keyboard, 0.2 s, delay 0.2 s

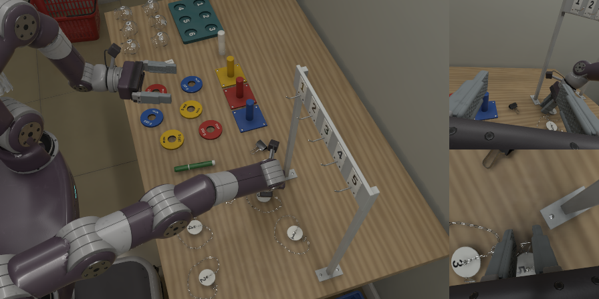R 84 1059 599, 2 91 42, 100 0 -4, 24. L -166 801 752, 100 7 -6, -6 -1 -100, 94. Camera 1875, -2 83 56, 100 3 0

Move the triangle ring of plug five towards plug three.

R> x3
